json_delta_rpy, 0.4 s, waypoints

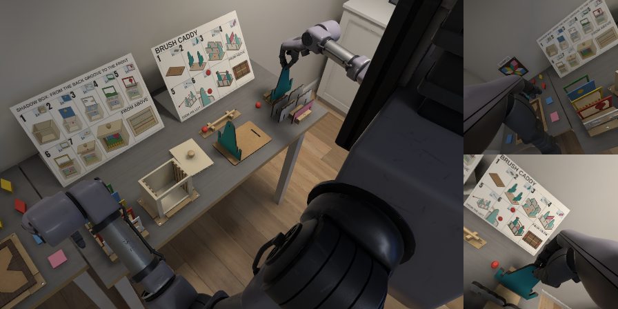R 533 -612 1017, 6 0 -100, 99 -12 6, 0, tips 14 39 124, 21 54 125, 5 54 125, -11 40 60, -27 38 56. L 540 330 1090, 0 0 -100, -100 0 0, 96, tips 15 12 123, 26 -105 124, 5 -106 125, -16 -106 122, -40 -102 103. Base. Camera 55 385 1828, 35 -50 -79, -78 -63 5

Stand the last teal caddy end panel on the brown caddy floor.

{"right": {"position": {"x": -3.8, "y": 49.2, "z": 47.7}, "rotation": {"roll": 0.7, "pitch": -1.7, "yaw": 12.7}, "thumb": {"thumb_x": 4.3, "thumb_y": 28.1, "thumb_z": -12.7}, "index": {"index_x": -1.0, "index_y": -14.1, "index_z": -6.0}, "middle": {"middle_x": 0.0, "middle_y": -13.9, "middle_z": -7.3}, "ring": {"ring_x": 0.0, "ring_y": 1.0, "ring_z": -2.9}, "little": {"little_x": 0.0, "little_y": 1.0, "little_z": -2.7}}, "left": {"position": {"x": -0.1, "y": 0.1, "z": 0.0}}, "base": {"forward": 0.1, "left": -0.1, "turn_left": 0.0}}
